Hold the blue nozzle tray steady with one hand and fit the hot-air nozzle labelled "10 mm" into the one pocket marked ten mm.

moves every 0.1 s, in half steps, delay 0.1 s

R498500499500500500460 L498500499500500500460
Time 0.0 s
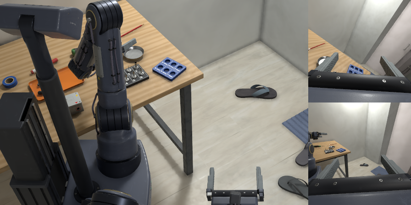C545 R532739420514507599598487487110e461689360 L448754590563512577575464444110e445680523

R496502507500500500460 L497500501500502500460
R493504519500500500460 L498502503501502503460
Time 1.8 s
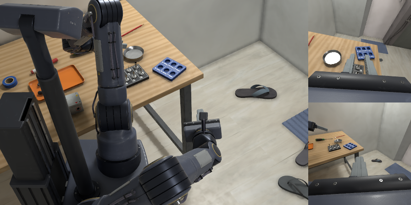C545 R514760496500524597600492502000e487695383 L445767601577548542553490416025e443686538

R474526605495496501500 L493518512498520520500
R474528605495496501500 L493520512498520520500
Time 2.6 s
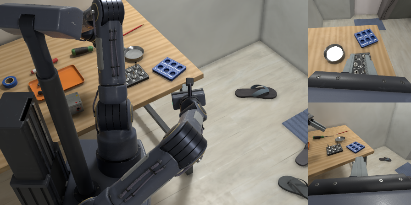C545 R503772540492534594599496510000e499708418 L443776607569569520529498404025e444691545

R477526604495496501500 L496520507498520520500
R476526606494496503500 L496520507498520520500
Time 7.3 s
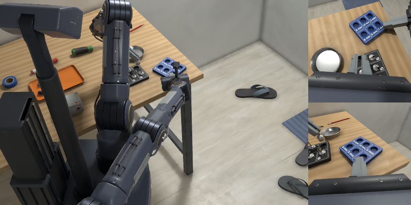C545 R491808596485541590599499516000e471761474 L457797614556582505509500400009e450700555

L608496505
L605496503
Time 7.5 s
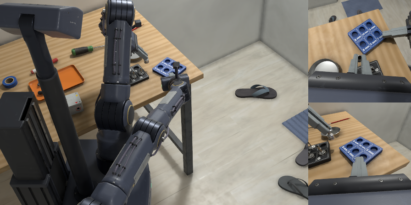C545 R491808596486541590599499516000e471761474 L468797615556583505510500400009e453698554

L602496504
L588504504500498500500
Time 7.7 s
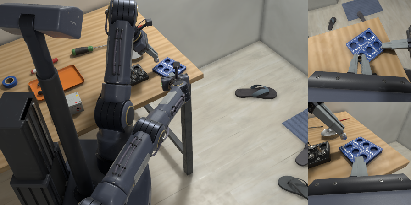C545 R491808597486541590599499516000e471761474 L479797615556583506510500401009e456698552

L571514504
L541522501
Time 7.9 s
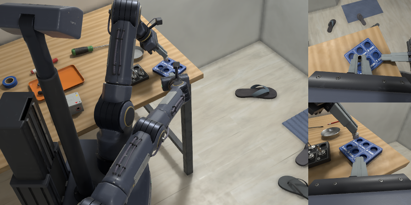C545 R491808597486541590599499516000e471761474 L488797616556583506511500401009e458698552

L517520498
L504514498
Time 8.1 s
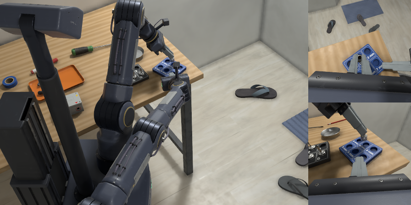C545 R491808597486541590599499516000e471761474 L494799616556583506511500401009e460699553

hold
hold
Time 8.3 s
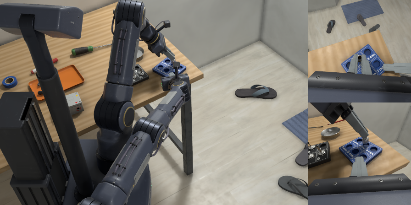C545 R491808597486541590599499516000e471761474 L494801616556583506511500401009e461700554

hold
L498500499
L500504500
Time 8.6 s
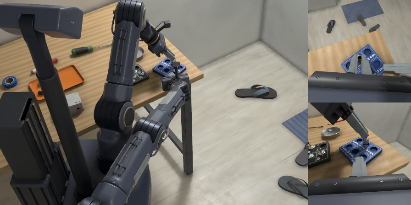C545 R491808597486541590599499516000e471761474 L494801616556583506511500401009e461700554

L501508498
L501510498
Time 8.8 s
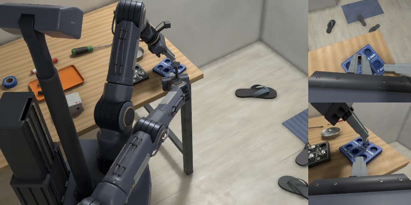C545 R491808597486541590599499516000e471761474 L494802616556583506511500401009e461701554

L499510497
L498510499
